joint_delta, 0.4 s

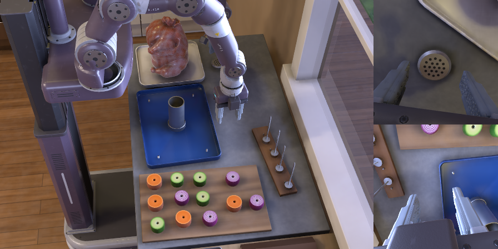R joints 3 28 47 83 0 23 79, 434 -206 1014, 0 0 -100, -99 -14 0, 52. L joints 9 76 16 69 0 18 16, 484 259 848, 0 0 -100, -42 91 0, 76. Torso joints 902. Base. Camera 182 -1234 2195, 8 65 -76, 99 -12 0

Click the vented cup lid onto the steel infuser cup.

R499500500500499499500500 L497530497475502496501498 B500500500
